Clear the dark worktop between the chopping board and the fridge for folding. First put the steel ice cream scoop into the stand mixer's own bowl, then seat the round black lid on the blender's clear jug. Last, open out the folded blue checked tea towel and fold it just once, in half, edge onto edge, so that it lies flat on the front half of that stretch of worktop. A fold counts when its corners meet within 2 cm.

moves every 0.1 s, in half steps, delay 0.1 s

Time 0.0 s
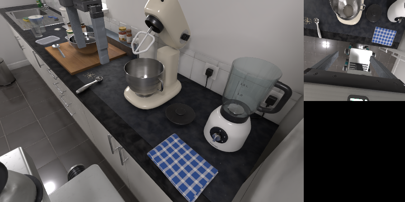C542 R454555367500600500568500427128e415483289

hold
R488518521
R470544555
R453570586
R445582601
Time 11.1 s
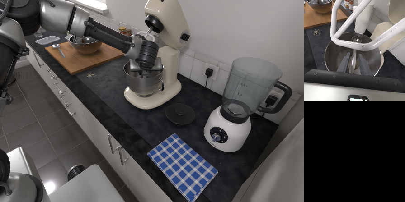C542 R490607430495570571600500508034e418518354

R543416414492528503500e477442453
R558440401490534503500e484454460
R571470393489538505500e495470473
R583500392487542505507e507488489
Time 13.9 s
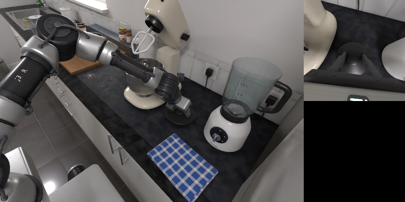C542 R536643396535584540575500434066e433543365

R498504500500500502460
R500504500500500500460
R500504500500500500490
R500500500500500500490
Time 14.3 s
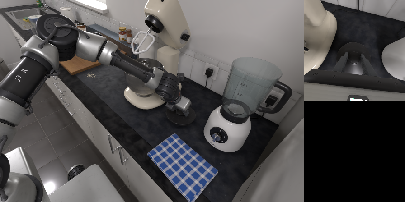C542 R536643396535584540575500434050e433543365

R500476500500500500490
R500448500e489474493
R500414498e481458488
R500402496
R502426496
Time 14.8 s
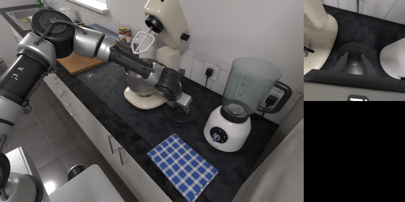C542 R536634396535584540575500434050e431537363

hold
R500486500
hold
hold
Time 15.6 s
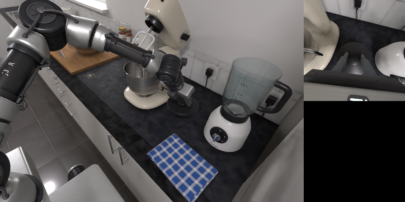C542 R537624395535584540575500434050e430532361

R507372489500508502500e478452478
R509366487500510502500e478458480
R512364485498512500500
R514364483500516500500
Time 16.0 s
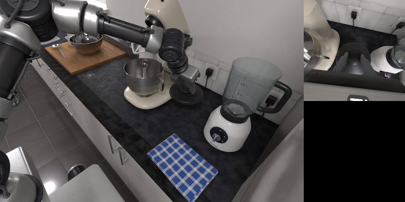C542 R538602393537585538572500431050e426524357

R514364481500518500500
R516366482500520500500
R516366480500520500500
R518366480500520500500
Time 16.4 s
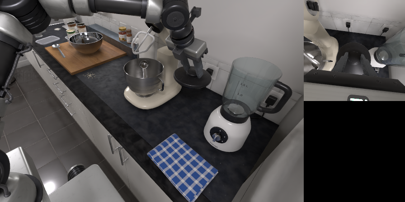C542 R540579390540585534564500423050e425519354

R520366480500520500500
R529368475500520500500
R541376468500520498500
R561394456500520498500
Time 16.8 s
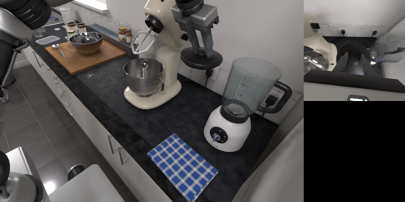C542 R545557386544585528554500416050e429516350

R582416446500518498500
R599444436500516500500
R610470431502514500500
R612490429502510500500
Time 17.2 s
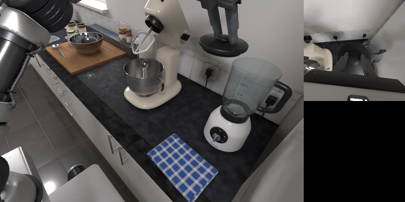C542 R560545376547585523545500411050e447516344

R609502433
R603508438
R590510445
R566510461
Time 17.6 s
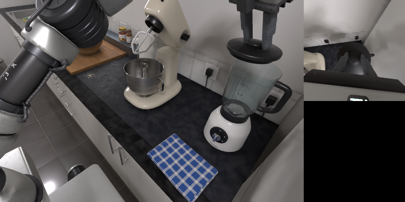C542 R578546366547585523543500410050e466521333

R538506478
hold
hold
R500498500
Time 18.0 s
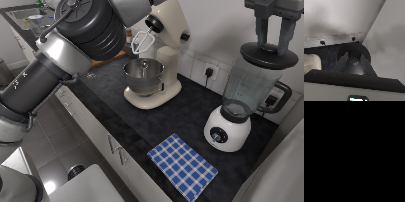C542 R583547363547585523543500410050e471523329

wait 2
R494518503
R487538509
R485548511
R485546507
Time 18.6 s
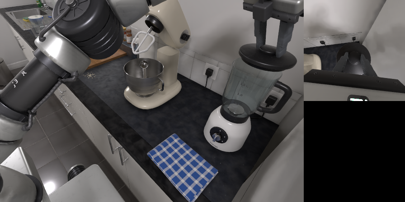C542 R582550364547585523544501410050e467523334

R492538501
R496532500
R500526502
R504522502
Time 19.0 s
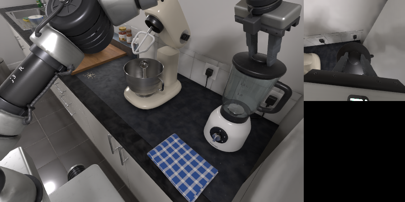C542 R580557364548585523543500410050e463524338

R504522502
R506528503
hold
hold
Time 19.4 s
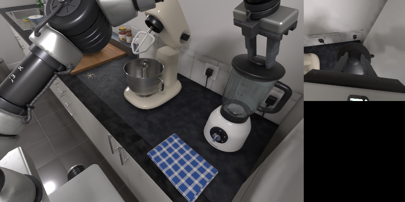C542 R581558364548584523543500410050e463524339

hold
R502518502
R502510502
R500502500
R498496500
R498494500
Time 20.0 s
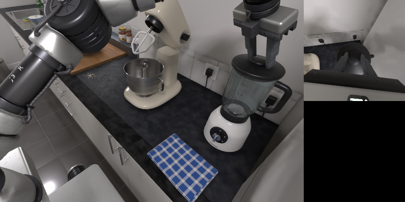C542 R581558364548584523544500410050e463524338

hold
hold
hold
R498496500500500500520
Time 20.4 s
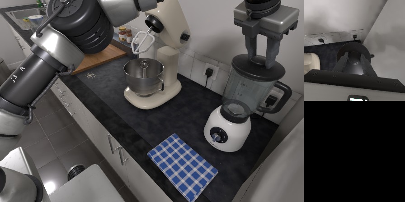C542 R581558364547585523543500410050e463524338

R498498500500500500521
hold
R498500500500500500500
R488478495
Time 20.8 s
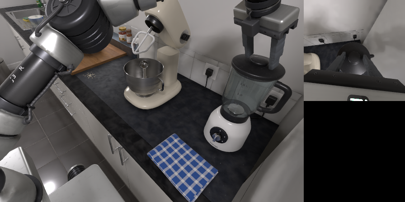C542 R580557364547585523543500410071e463524338

R473454487
R445450472498498504500
R420468458495496510500
R399502445490492517500
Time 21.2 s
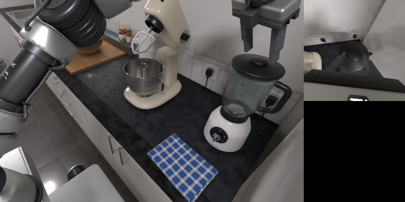C542 R573550360546586523544500410071e457518338

R394534439486490523500
R402572438481486530500
R418600439478484534500
R438622441476482536500
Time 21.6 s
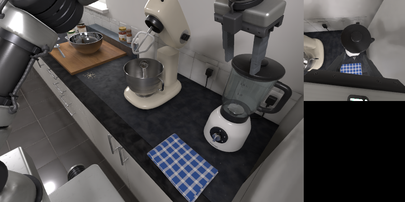C542 R557559350532593517551499414071e449514341

R453634445476482538500
R467638450476484536500
R475638453478484534500
R481638454483486528500
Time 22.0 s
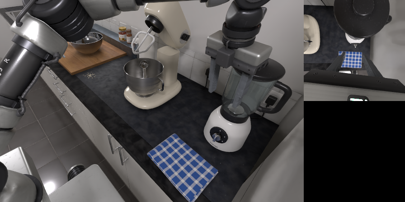C542 R550582341511599506559499420071e455522343

R485638454486490523500
R488638457490494515500
R490638459
R490638459
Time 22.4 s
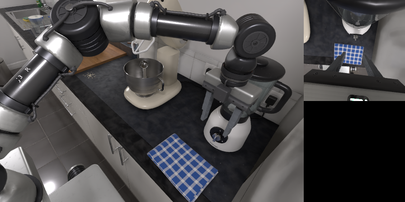C542 R548605334500600500563500423071e461531346

R490636457
R490628459
R490618463e515548514
R491602471
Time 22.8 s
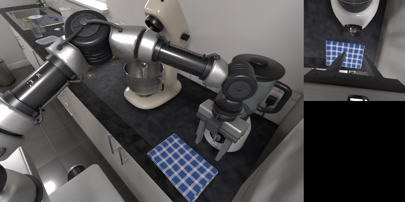C542 R546628327500600500563500423071e463538348

R492586479
R495556487
hold
hold
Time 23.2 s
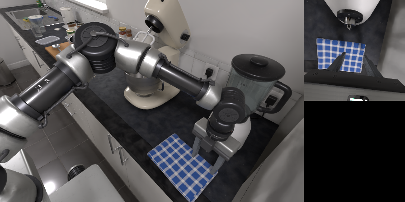C542 R545639324500600500563500423071e465543349

hold
hold
R500530502
R498558502
R498570502
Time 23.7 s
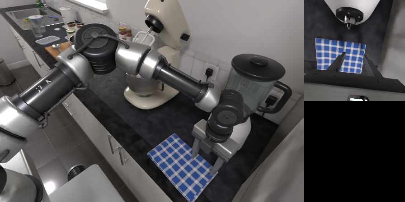C542 R545643325500600500563500423071e465545350

R497558506500498500500
R491536529500488500500
R484518555500476500500
R476506576500466500500
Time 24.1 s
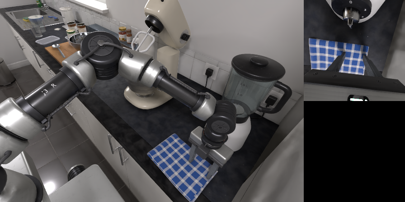C542 R544650328500600499567500426071e465549351

R473506584502462500497
R473504584502462500496
R474504582502462502500
R474506580502462502500
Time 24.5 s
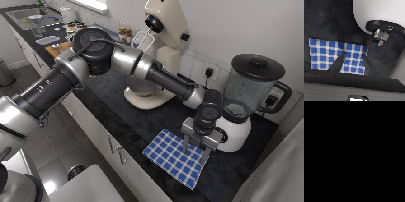C542 R540650341501600500582499442068e458547355

R474506576500462502500
R475504572500462502500
R477504572502462502500
R479504570502462502503
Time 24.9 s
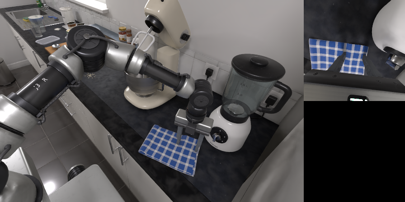C542 R536650353501600499592499461068e454547358

R481506568502462502500
R481506566502462502500
R484506563502462502497
R486504561502462502500
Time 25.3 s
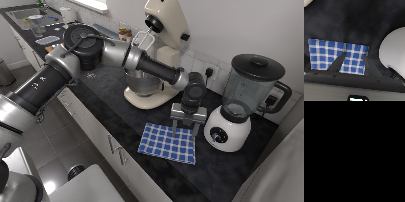C542 R533650364500600500598500482068e451547360

R486506561500462502500
R488506559500462502500
R490506557500462500500
R492506556502462500500
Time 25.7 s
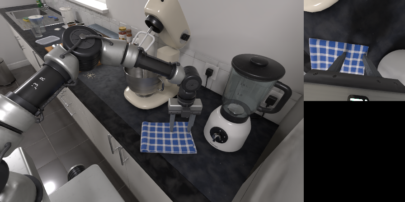C542 R531650374501600500600499504068e450549361

R492504556502462502503
R493504554500462502500
R493506554500462502497
R493506552500462502500
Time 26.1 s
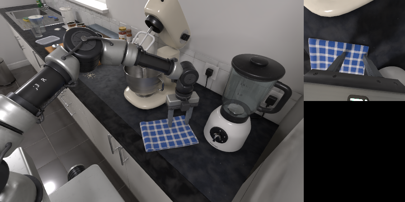C542 R530650382501600500597499525069e450550361

R493504550500462502500
R497504546500462502500
R502506544500462502500
R510506539500462502500
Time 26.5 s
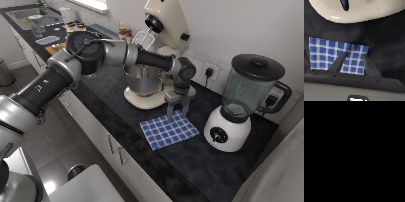C542 R530650390500600500589500546068e451553361

R517506534502462502503
R523506529502462500500
R528506523500466500500
R520506516500474500500
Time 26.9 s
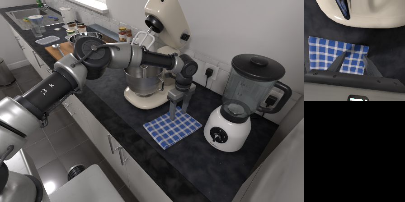C542 R533650395501600500577499564071e456556360

hold
hold
hold
hold
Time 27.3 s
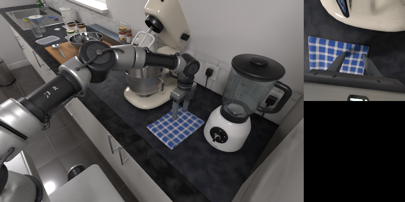C542 R535650397501600501573499568071e458557359

R498504498500500502490
R496506496500500502490
R495506493498500502490
R493506491498500502490
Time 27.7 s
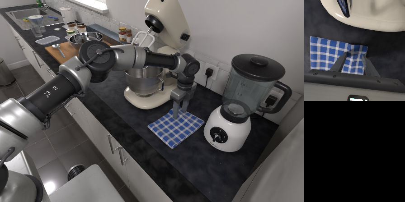C542 R534650397500600501573499568058e457557359

R493506491498500502490
R493506491498500502490
R493506491498500500490
R493506491498500500490
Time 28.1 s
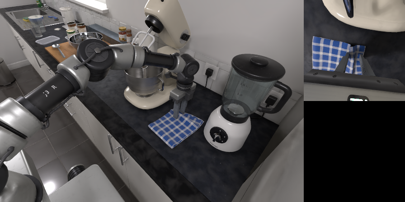C542 R533650396500600500573499568039e456556359

R491506491500502502490
R493506491500502502490
R493504491500500502490
R491500491498500502490
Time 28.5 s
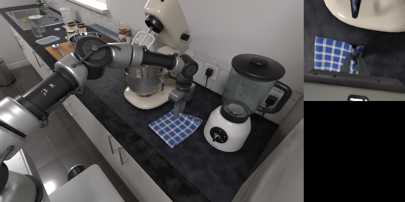C542 R532650395500600501573499568020e455555360

R491478491498500502490
R493454491498500500493
R493426491500500500495
R489412489
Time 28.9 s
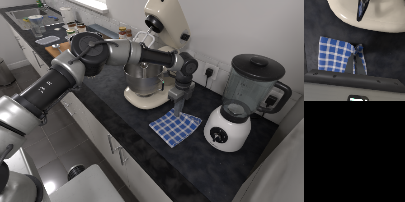C542 R531644393500600500573500568005e453550360

R485402486
R480398482
R471400473
R463410466498500500490
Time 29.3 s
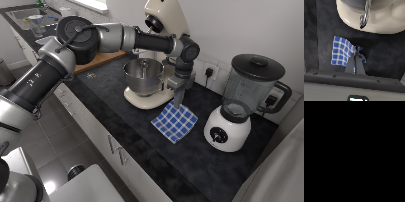C542 R528627390500600501573499568005e447539358

R471438473
R482468484
hold
hold
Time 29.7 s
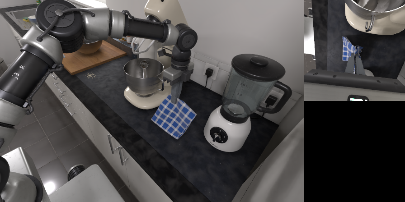C542 R524619387500600500573500568005e443533357

R500500500
hold
hold
hold
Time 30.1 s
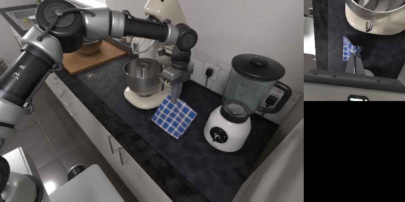C542 R524619387500600500573500568005e443533357

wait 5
R500500500500500500509
hold
R500500500500500500509
hold
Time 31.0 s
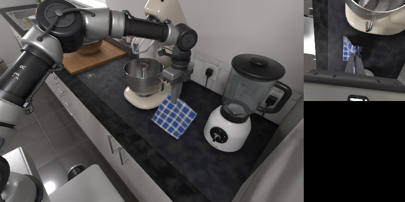C542 R524619387500600500573500568006e443533357

hold
hold
hold
hold
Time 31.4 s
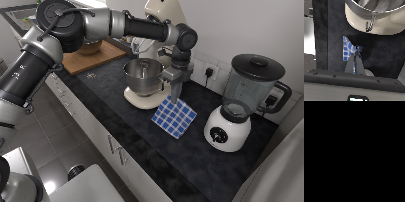C542 R524619387500600500573500568006e443533357

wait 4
R514516516
R531532531
R540548542
R542556544
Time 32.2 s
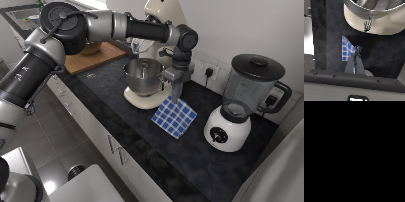C542 R527623390500600499573501568006e448539358

R536562542
R533568535
R523570527
R514566520
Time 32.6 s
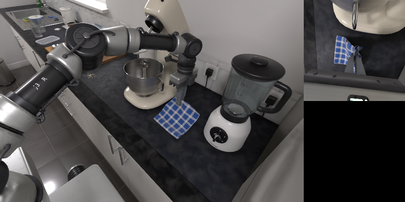C542 R533633396500600499573501568006e456550358

R501562510
R494556501
R494538497
R496520498
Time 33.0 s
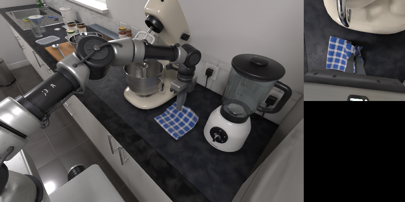C542 R533643398500600500573500568006e457555359

hold
hold
hold
hold
R500500500500500500510
